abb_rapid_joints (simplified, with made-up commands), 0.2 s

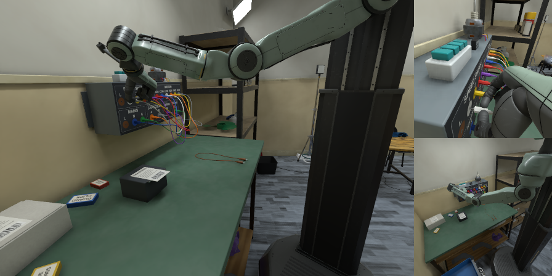R joints 41 60 46 -52 -100 121, 520 -636 1111, 9 -53 -84, -96 -27 7, 0, tips 21 43 128, 26 67 132, 8 54 77, -13 51 68. Torso joints 687. Base. Camera 868 90 1173, -69 -67 -28, -69 73 -3
MoveAbsJ [41.1,59.6,46.4,-51.8,-100.0,120.9], v10, fine, tool0;
g_MoveTo 0.0;
Set_thumb [21.4,43.2,128.2];
Set_index [25.8,67.3,131.9];
Set_middle [8.1,54.2,76.6];
Set_ring [-13.3,51.2,67.7];
Set_torso [686.8];
Set_base [0.0,0.0,0.0];

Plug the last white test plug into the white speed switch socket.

MoveAbsJ [41.3,59.6,46.2,-51.8,-99.8,120.9], v10, fine, tool0;
g_MoveTo 0.2;
Set_thumb [26.3,68.0,113.3];
Set_index [30.1,42.1,113.7];
Set_middle [8.1,53.8,76.3];
Set_ring [-13.3,51.2,67.9];
Set_base [0.2,0.0,0.0];
